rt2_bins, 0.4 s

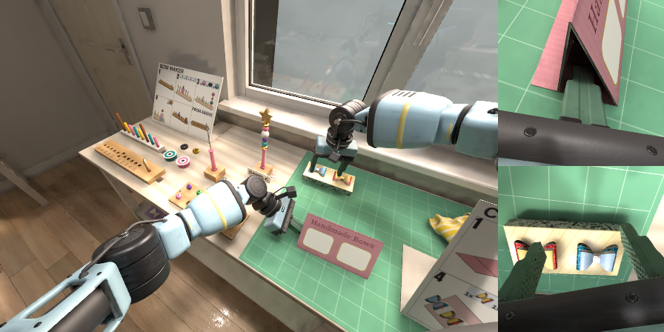R 621 -318 862, 5 -2 -100, 32 95 -1, 78. L 452 -204 778, -41 -73 -55, -87 49 0, 0. Base. Camera 194 -9 1316, 72 -8 -69, -11 -99 0

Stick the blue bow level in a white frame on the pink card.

0 163 123 130 130 127 81 74 128 128 128 128 128 128 255 128 128 128
